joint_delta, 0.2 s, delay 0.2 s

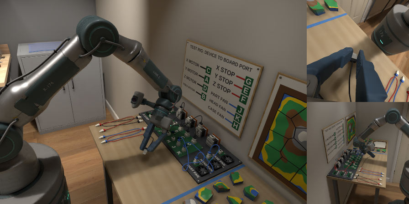R joints -25 45 93 -19 85 -26, 466 114 71, -44 -55 -71, -83 54 10, 15. Torso joints 159. Base. Camera 431 -500 628, 9 87 -49, 100 -8 5

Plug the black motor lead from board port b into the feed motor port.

R561426480597366473485 B500500500
